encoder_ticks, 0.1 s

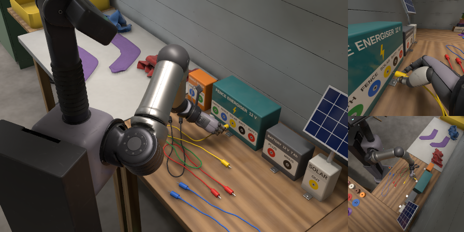R joints 118 -6 10 94 98 65 36, 535 -233 54, 64 -39 -66, -52 -85 0, 4, tips 14 29 105, 13 51 107, 5 38 53, -9 37 47. Torso joints 761. Base. Camera -512 -517 974, 71 32 -63, 42 -91 0
3387,1985,2159,3122,3160,2786,2454,4,14,29,105,13,51,107,5,38,53,-9,37,47,761,0,0,2048

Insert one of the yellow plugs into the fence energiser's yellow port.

3385,1986,2158,3117,3158,2784,2451,0,15,43,100,15,36,101,5,38,53,-9,36,47,761,0,0,2048
